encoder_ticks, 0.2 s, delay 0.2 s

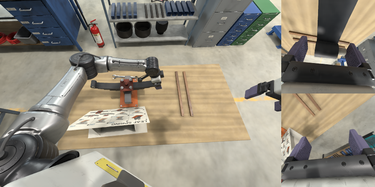R joints 116 54 -113 98 -76 86 -139, 530 -330 1237, 0 0 -100, 0 -100 0, 94. L joints 68 30 -86 92 70 -64 2, 562 75 995, 17 -30 -94, 87 50 0, 92. Torso joints 471. Base. Camera 211 26 1595, 33 17 -93, 46 -89 0
3363,2663,765,3169,1187,3030,466,94,2819,2393,1074,3092,2846,1323,2069,92,471,0,0,2048

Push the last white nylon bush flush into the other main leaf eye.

3363,2664,765,3169,1187,3030,466,94,2818,2394,1074,3098,2843,1322,2075,52,471,0,0,2048
